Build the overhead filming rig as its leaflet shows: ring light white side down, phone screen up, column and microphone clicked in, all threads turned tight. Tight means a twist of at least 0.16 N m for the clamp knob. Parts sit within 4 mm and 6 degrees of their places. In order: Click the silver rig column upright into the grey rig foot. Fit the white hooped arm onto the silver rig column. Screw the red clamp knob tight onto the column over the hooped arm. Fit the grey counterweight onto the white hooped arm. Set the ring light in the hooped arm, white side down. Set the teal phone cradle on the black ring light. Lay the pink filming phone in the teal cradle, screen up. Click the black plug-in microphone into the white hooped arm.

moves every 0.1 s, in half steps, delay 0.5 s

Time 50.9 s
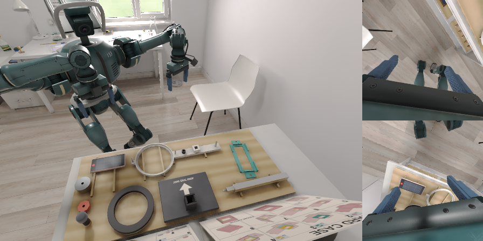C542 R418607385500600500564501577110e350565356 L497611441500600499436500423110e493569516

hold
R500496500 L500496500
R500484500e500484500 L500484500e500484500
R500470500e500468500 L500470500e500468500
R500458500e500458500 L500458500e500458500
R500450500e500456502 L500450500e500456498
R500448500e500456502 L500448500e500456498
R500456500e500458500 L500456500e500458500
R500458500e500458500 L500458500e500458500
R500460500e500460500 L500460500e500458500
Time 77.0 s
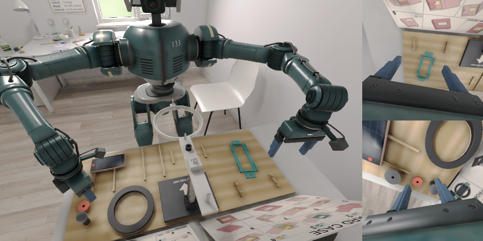C542 R422637308500600500588500453056e374559362 L587608330500600500400500490096e595558405

hold
hold
hold
R502498502
hold
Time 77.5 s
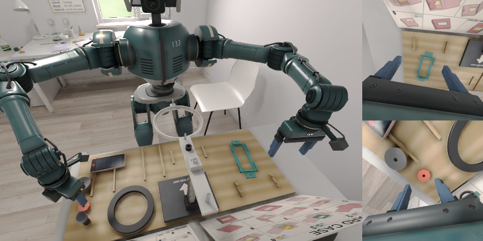C542 R417640307500600500594500466056e373561363 L587608330500600500400500490096e595558405

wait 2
R502526500500492500497
R502552500500484500500
R502564500500482500500
R502558500500486498500e514520487
R502546500
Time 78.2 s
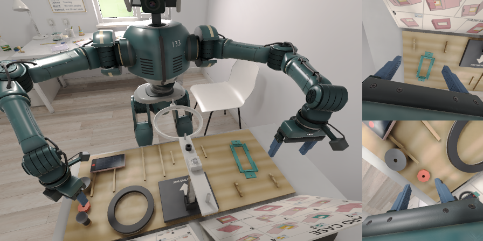C542 R417640307500600500594500466056e373561363 L587608330500600500400500490096e595558405

R502534500500498500500
R500520500
hold
hold
R500500500500500500460
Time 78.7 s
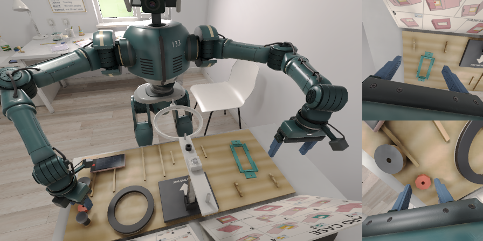C542 R418653307500600500597500477053e376566360 L587608330500600500400500490096e595558405

R500500500500500500460
R500500500500500500460
R500500500500500500461
hold
hold
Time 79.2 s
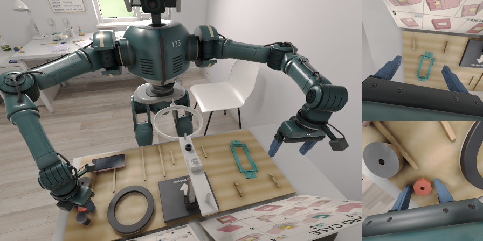C542 R418657307500600500597500478048e377568360 L587608330500600500400500490096e595558405

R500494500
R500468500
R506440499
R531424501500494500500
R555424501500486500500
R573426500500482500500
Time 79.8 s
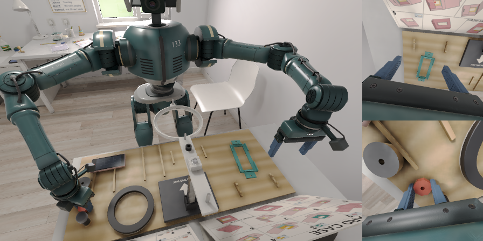C542 R418656307500600500597500478036e377567360 L587608330500600500400500490096e595558405

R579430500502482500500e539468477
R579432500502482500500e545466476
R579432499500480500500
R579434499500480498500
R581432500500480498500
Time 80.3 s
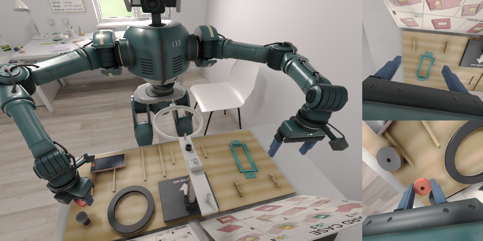C542 R426640307500600500599500484037e378560359 L587608330500600500400500490096e595558405

R581432500500482500500
R581432500500482500500
R579432500500480500500
R579432499500480500500
R579432499500482498500e570468492
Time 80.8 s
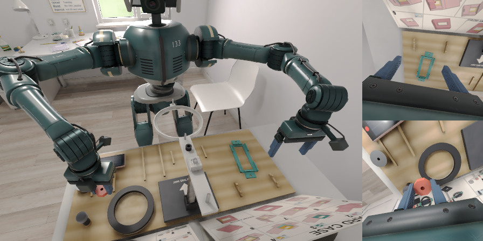C542 R449619307501600500600499505036e391552353 L587608330500600500400500490096e595558405

R581432500500482498500
R581432500498480500500
R582436502498480500500
R584440504500480500500
R586444503500480500500
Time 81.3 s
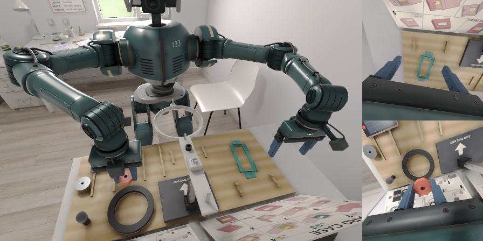C542 R469603308500600501598499521036e408545350 L587608330500600500400500490096e595558405

R590450505498480500500
R588458507498482500500
R574468505498486502500
R556478505500488502500
R529490501500494500500
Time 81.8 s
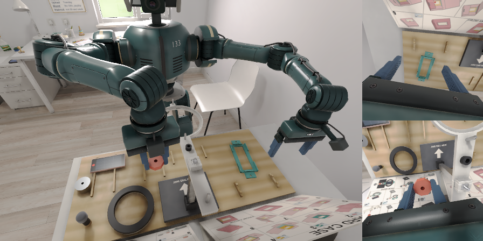C542 R491585309500600501592499539036e432539351 L587608330500600500400500490096e595558405

R508498499
hold
hold
hold
hold
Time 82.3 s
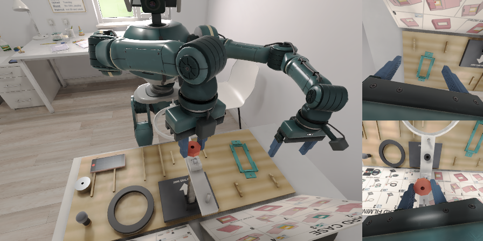C542 R511576311499600501586500552036e457540360 L587608330500600500400500490096e595558405

R500516502500502500500
R500534502500504500500
R500538500500506498500
R500530500
R502526502
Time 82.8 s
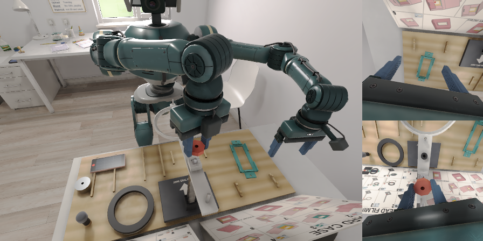C542 R511576311500600500586500551036e457540359 L587608330500600500400500490096e595558405

R502524502
R500518502
R500506502502500500500
hold
hold
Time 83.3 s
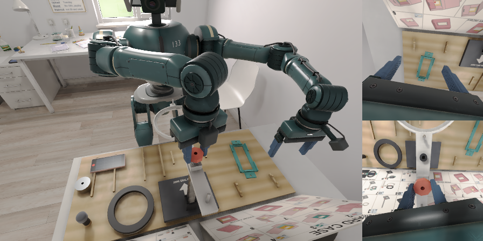C542 R511585311500600500587500549036e452542356 L587608330500600500400500490096e595558405

R500506502502546500500
R500506502502594500500
R500506502502612500500
R500506502502614500500
R502506502502616500500e505492505
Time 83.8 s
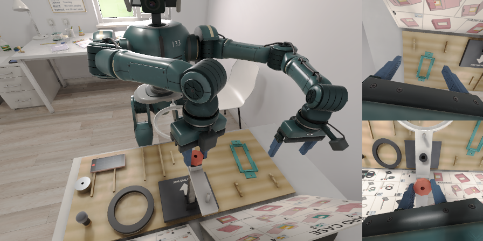C542 R511586311501600500587500548036e452543356 L587608330500600500400500490096e595558405

R502506502502614500500
R502506502502614500500
R502506502502614500500
R502506500500614500500
R502506500500616500500
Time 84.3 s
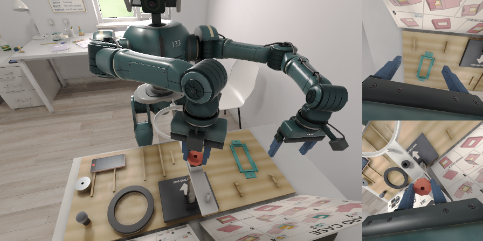C542 R511586311500600500590500456036e452542356 L587608330500600500400500490096e595558405

R502506500500616500500
R502506500500614500500
R502506500500614498500
R500506500500614500500
R500506498500614500500
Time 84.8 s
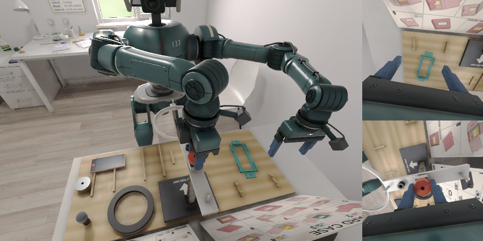C542 R511586311499600501505501400036e454541357 L587608331500600500400500490096e595558405

R500506498500614500500
R500506498500614500500e501490506
R500504498500616500500
R500504500500616500500
R500504500500614500500
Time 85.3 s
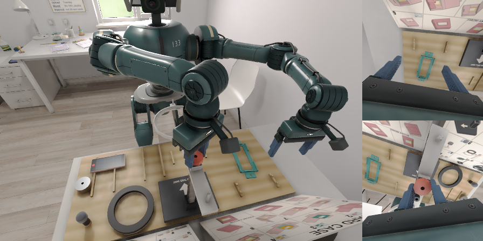C542 R511586311500600501416500446036e454540358 L587608331500600500400500490096e595558405

R500504498500614500500
R500504500500614500500
R498504500500614500500
R498504500500616500500
R498504500500616502500
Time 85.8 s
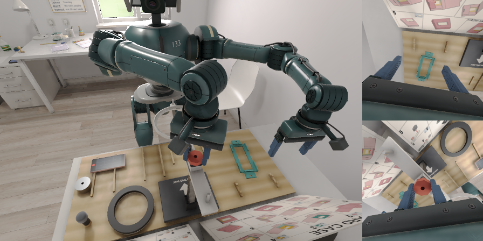C542 R511586311501600501412500547036e454538359 L587608330500600500400500490096e595558405

R498504500500606502500
R498504500500568500500
hold
hold
hold
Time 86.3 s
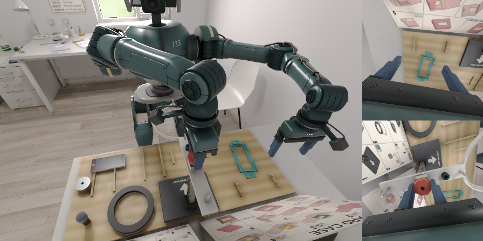C542 R511586311501600501498499600036e454536359 L587608330500600500400500490096e595558405

R498504500500488502511
R498504500500470502500
R500504500500432500500
R500500498500398500500
R500498498500384500500
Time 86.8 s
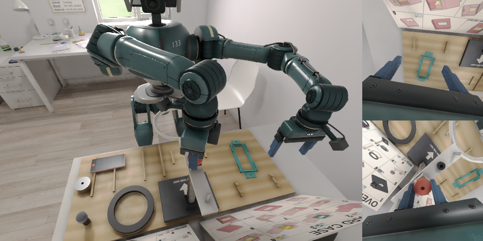C542 R511586311501600500527499596036e454536360 L587608330500600500400500490096e595558405

R502498498500382500500
R502500500500380500500
R502500500500378500500
R502500500500378500500
R500500500500380500500
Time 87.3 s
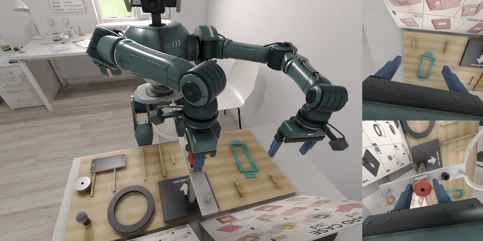C542 R511587311500600501459499591047e453538359 L587608330500600500400500490096e595558405

R500500500500380500500
R500498500500380500500
R502498500500380500500
R502500500500380500500
R500502502500380500500
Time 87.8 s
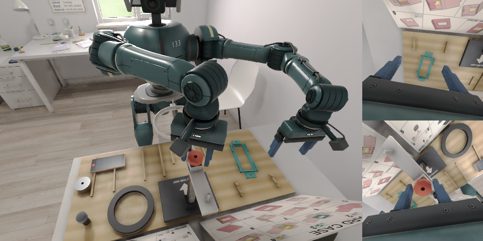C542 R511587310500600501400500503047e454540358 L587608330500600500400500490096e595558405

R500500502500380500500
R500498500500380500500
R500500502502380500500
R500500500500380500500
R498500500500380500500
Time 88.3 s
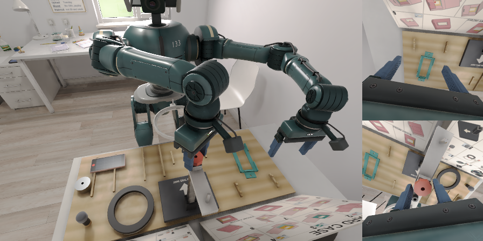C542 R511586311500600501454501411047e454542357 L587608330500600500400500490096e595558405

R498500502500380500500
R500500502500380500500
R500500500502380500500
R498500498500380500500
R500500500500378500500
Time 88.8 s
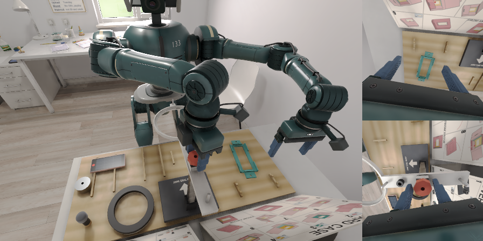C542 R511586311500600500560500420047e453543356 L587608330500600500400500490096e595558405

R500498500500388500500
R500500500500430500500
R498500498500474500500
hold
hold
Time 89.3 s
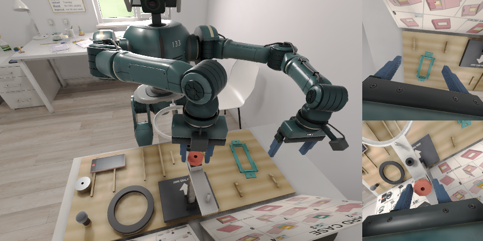C542 R511586311500600500598500519047e452544355 L587608330500600500400500490096e595558405

R502500502500500500460
R502500500500500500460
R500500500500500500460
R500500500500502500463
R500500500500508500500
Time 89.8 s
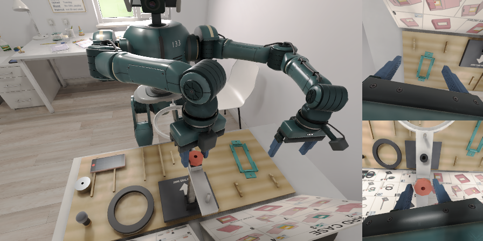C542 R511586311500600500587499549047e451544355 L587608330500600500400500490096e595558405

R500500500500546500500
R500500500500590500500e501490504
R500500500500610500500
R502500500500614500500
R502500500500612500500
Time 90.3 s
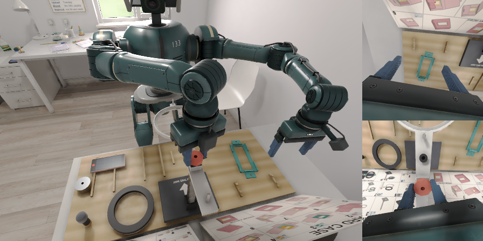C542 R511586311500600500588499547036e452544355 L587608330500600500400500490096e595558405

R500500500500612500500
R500500500500614500500
R500500500500614500500
R500500500500614500500
R500500500500614500500
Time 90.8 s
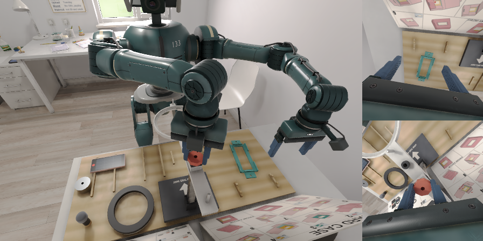C542 R511586311500600500584500446036e452543356 L587608330500600500400500490096e595558405

R500500500500614500500
R500500500500614500500
R500500500502612500500
R500500500500612500500e505492505
R500500500500614500500
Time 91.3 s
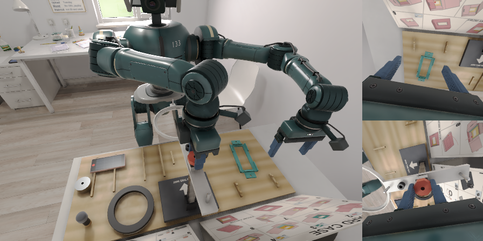C542 R511586311500600500505500400036e453542357 L587608330500600500400500490096e595558405

R500500500500614500500
R500500500500614500500
R498500500500614500500
R498500500500614500500
R500500500500614500500
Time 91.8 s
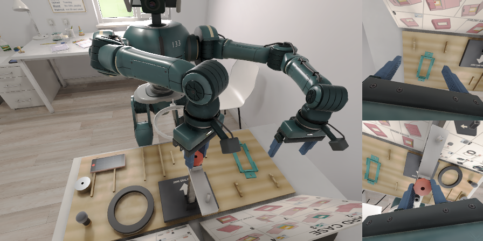C542 R511586310500600501415500447036e454541357 L587608330500600500400500490096e595558405

R500500500500612500500
R500500500500614500500
R498500500500614500500e499486504
R500500502500614500500
R500500502500614500500
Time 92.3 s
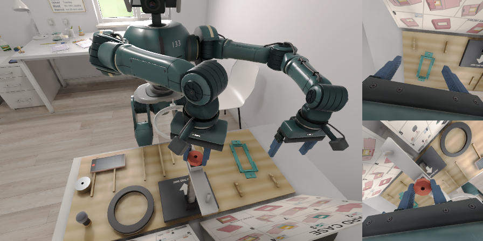C542 R511586310500600501412500548036e454540358 L587608330500600500400500490096e595558405

R500500500500606500500
R500500500500566500500
hold
hold
hold
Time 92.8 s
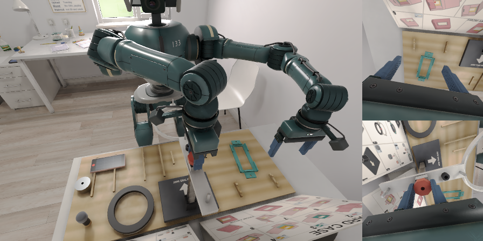C542 R511586311500600501499499600036e454537359 L587608330500600500400500490096e595558405

R500500500500488500511
R500500500500468500500
R500500500500432500500
R500500498500400500500
R500500498500384500500
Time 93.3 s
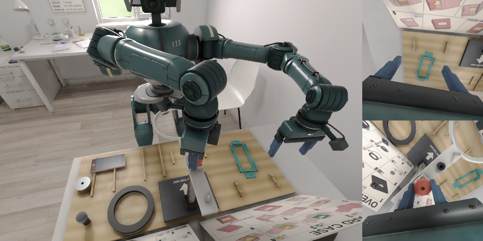C542 R511586311500600501527499596036e454537359 L587608330500600500400500490096e595558405

R500500500500380500500
R500500500500378500500
R502500500500380500500
R502500500500380500500
R502500500500380500500
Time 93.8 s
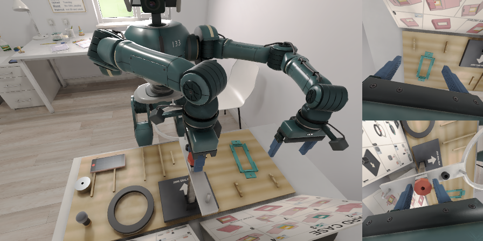C542 R511586310500600501460499591047e454538358 L587608330500600500400500490096e595558405

R500500500500380500500
R500502500500380500500
R500502500500380500500
R500500500500380498500
R500500502500380500500
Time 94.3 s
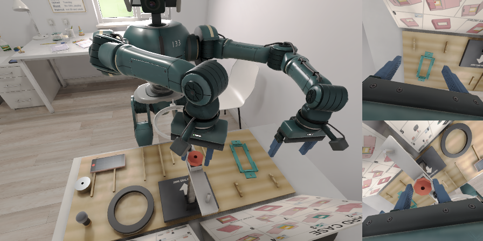C542 R511586310500600501400500492047e454541358 L587608330500600500400500490096e595558405

R500500502500380500500
R502500502500380500500
R500500500500380500500e500498502
R500500500500380500500
R500498500500380500500
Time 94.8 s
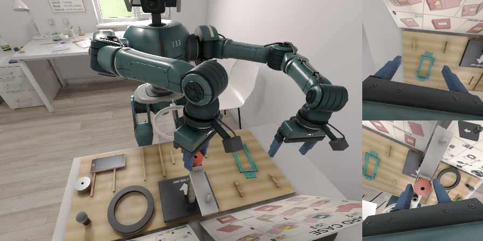C542 R511586311500600501454501411047e453542357 L587608330500600500400500490096e595558405

R500500502500380500500
R498502500500380500500
R500500500500380500500
R498500500500380500500
R498500500500380500500
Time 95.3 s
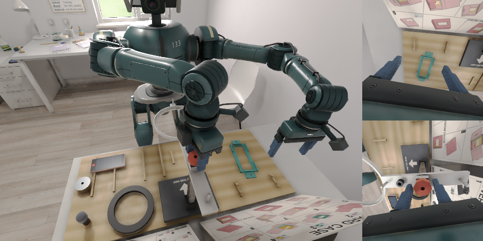C542 R511586311500600500560500420047e453542356 L587608330500600500400500490096e595558405

R498500498500388502500
R500500500500428502500
R502500502500474500500
R500500500
hold
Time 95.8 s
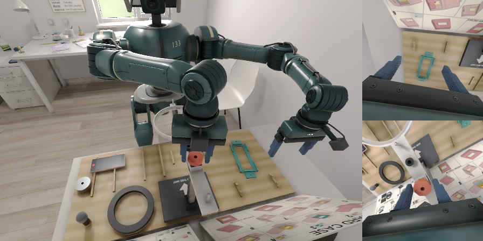C542 R511586311501600500598499519047e451544355 L587608330500600500400500490096e595558405

hold
hold
R500500500500500500460
R500500500500500500460
R500500500500500500460
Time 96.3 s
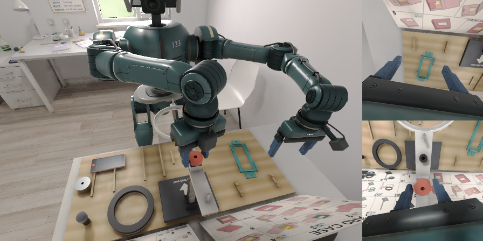C542 R511586311500600500588500548047e451544355 L587608330500600500400500490096e595558405

R500500500500500500463
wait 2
R500500500500524500500
R500500500500570500500
R502500500500602500500
R502500500500612500500
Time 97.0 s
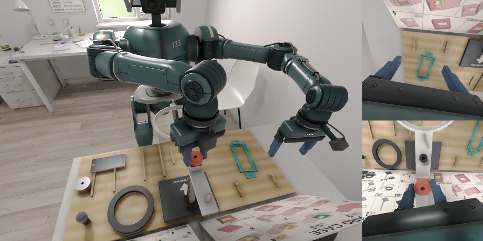C542 R511586311500600500588500548036e451544355 L587608330500600500400500490096e595558405

R500500500500614500500
R500500500500614500500e503490504
R500500500500614500500
R500500500500614500500
R500500500500614500500
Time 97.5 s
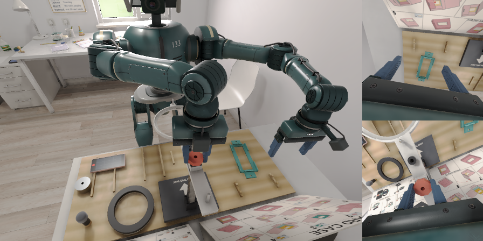C542 R511586311500600500597500475036e452544356 L587608330500600500400500490096e595558405

R500500500500612500500
R500500500500612500500
R500500500500614500500
R500500500500614500500
R500500500500614500500
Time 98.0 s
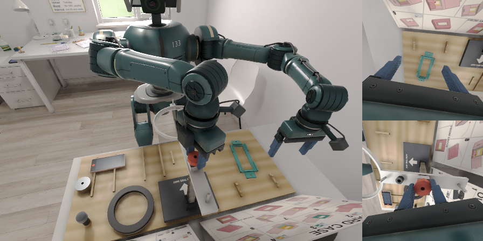C542 R511586311500600501526501403036e453542356 L587608330500600500400500490096e595558405

R500500500500614500500
R500500500500614500500
R498500500500614500500
R498500500500614500500e501488504
R500500500500612500500
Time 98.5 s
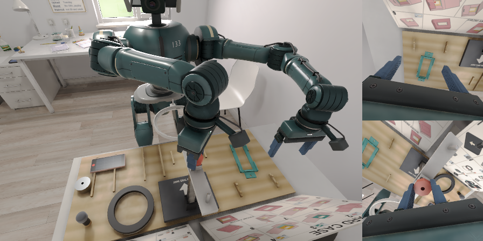C542 R511587310500600501428501430036e453542357 L587608330500600500400500490096e595558405

R500500500500612500500
R500500500500614500500
R498500500500614500500
R500500502500614500500
R500500500500614500500
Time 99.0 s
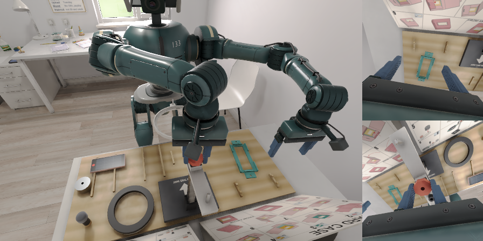C542 R511587310500600501404500528036e454540358 L587608330500600500400500490096e595558405

R500500500500614500500
R500500502500614500500
R500498502500588500500
R500498500500542500500
hold
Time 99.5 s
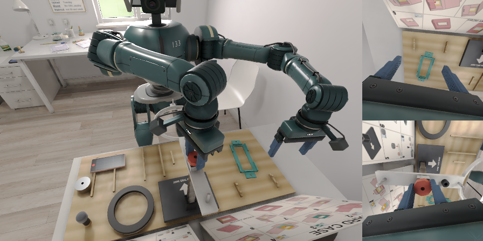C542 R511587311500600501467499594036e453538358 L587608330500600500400500490096e595558405

R500498500500502500500
hold
hold
hold
hold
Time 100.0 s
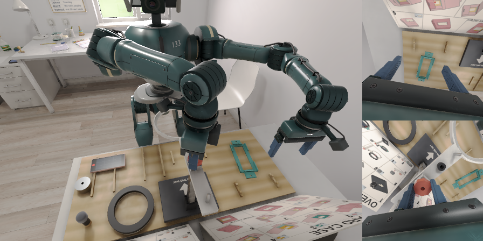C542 R511587311500600501527499596036e453537359 L587608330500600500400500490096e595558405

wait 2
R498498500500486500511
R500498500500468500500
R500500500500432500500
R500502500500398500500
R500500498500384500500
R500500498500380500500
R500500500500380500500
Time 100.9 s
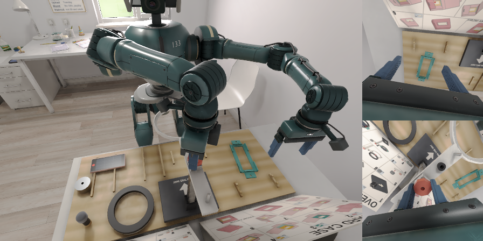C542 R511586311501600500517499599047e453537359 L587608330500600500400500490096e595558405

R500500500500380500500e504502499
R502500500500380500500
R502500500498380500500
R502500500500380500500
R500500500500380500500
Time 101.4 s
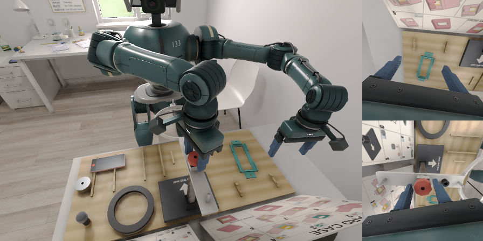C542 R511586310501600501431500573047e453540357 L587608330500600500400500490096e595558405

R500500500500380500500
R500500500500380500500
R502500502500380500500
R500502502500380500500
R500500502500380500500
